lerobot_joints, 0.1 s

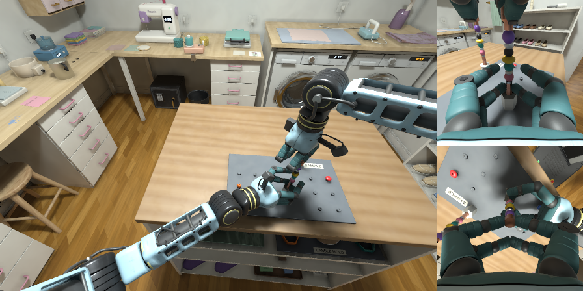R joints 104 43 -103 100 -80 85 100, 481 -168 151, -1 0 -100, -72 70 1, 9, tips 19 -13 107, 19 13 108, -19 5 107, -19 -5 106. L joints 19 9 -55 94 38 -14 73, 466 -180 83, 50 -86 -11, -87 -50 0, 32, tips 19 24 131, 19 -24 131, -19 -13 129, -19 9 128. Torso joints 720. Base. Camera 135 6 561, 69 6 -72, 9 -100 0
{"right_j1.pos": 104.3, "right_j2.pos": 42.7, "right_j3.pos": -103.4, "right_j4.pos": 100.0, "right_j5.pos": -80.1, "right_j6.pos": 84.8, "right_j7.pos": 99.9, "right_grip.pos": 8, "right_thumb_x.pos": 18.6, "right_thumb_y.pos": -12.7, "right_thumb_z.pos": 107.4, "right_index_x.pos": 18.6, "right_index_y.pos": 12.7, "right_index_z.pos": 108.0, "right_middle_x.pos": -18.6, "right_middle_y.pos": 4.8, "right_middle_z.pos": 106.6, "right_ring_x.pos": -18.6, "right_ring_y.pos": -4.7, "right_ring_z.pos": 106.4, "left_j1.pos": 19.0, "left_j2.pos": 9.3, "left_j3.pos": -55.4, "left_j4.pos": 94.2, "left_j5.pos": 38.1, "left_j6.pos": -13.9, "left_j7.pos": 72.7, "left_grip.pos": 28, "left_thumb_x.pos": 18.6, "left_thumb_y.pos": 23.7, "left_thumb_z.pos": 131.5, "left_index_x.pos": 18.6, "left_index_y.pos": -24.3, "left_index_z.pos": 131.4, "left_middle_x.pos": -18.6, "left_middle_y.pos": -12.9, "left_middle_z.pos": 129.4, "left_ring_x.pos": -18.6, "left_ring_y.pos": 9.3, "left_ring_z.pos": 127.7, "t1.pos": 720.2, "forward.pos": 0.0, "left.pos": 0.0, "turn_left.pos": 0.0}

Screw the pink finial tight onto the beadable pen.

{"right_j1.pos": 105.7, "right_j2.pos": 43.2, "right_j3.pos": -105.5, "right_j4.pos": 98.9, "right_j5.pos": -79.3, "right_j6.pos": 84.2, "right_j7.pos": 133.9, "right_grip.pos": 0, "right_thumb_x.pos": 18.6, "right_thumb_y.pos": -1.8, "right_thumb_z.pos": 98.5, "right_index_x.pos": 18.6, "right_index_y.pos": -5.9, "right_index_z.pos": 92.2, "right_middle_x.pos": -18.6, "right_middle_y.pos": -10.0, "right_middle_z.pos": 92.3, "right_ring_x.pos": -18.6, "right_ring_y.pos": 10.0, "right_ring_z.pos": 92.2, "left_j1.pos": 19.1, "left_j2.pos": 9.4, "left_j3.pos": -55.5, "left_j4.pos": 94.1, "left_j5.pos": 38.2, "left_j6.pos": -13.7, "left_j7.pos": 72.7, "left_grip.pos": 28, "left_thumb_x.pos": 18.6, "left_thumb_y.pos": 23.7, "left_thumb_z.pos": 131.0, "left_index_x.pos": 18.6, "left_index_y.pos": -23.9, "left_index_z.pos": 131.3, "left_middle_x.pos": -18.6, "left_middle_y.pos": 2.2, "left_middle_z.pos": 122.5, "left_ring_x.pos": -18.6, "left_ring_y.pos": -4.0, "left_ring_z.pos": 121.0, "t1.pos": 720.8, "forward.pos": 0.0, "left.pos": 0.0, "turn_left.pos": 0.0}
